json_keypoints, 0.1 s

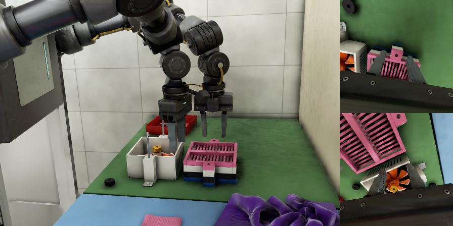R 484 18 101, 0 0 -100, -39 -92 0, 46. L 592 130 82, 0 0 -100, 98 -18 0, 46. Base. Camera 501 -851 419, -4 96 -27, 100 3 -5
{"right": {"points": [484.1, 17.9, 221.1, 496.5, 48.2, 101.1, 470.9, -12.2, 101.2]}, "left": {"points": [592.2, 129.8, 202.2, 624.4, 124.1, 82.1, 559.8, 135.9, 82.2]}, "base": [0.0, 0.0, 0.000]}

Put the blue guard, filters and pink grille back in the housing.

{"right": {"points": [508.1, -2.4, 220.4, 503.5, 30.1, 100.4, 511.8, -35.1, 100.4]}, "left": {"points": [592.3, 129.8, 202.2, 624.5, 124.0, 82.2, 560.0, 135.8, 82.2]}, "base": [0.1, 0.0, 0.000]}
